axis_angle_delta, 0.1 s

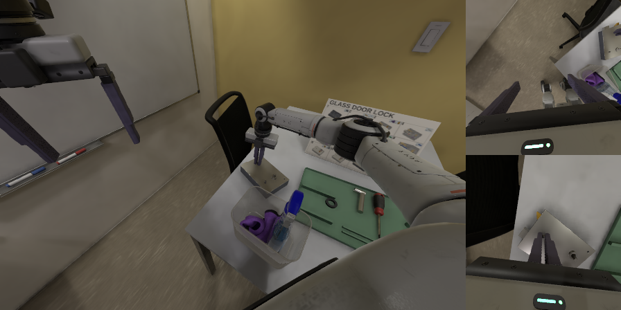R 584 -349 62, 0 0 -100, -76 -65 0, 8. L 465 121 407, 0 0 -100, 0 -100 0, 128. Base. Head -23 43. Camera 146 -32 597, 67 -29 -68, -39 -92 0

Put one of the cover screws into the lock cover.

right position: 0.0 0.0 -0.1; rotation: 0.04 -0.02 -1.00 5.5; gripper: 0.0
left position: 0.0 0.0 0.0
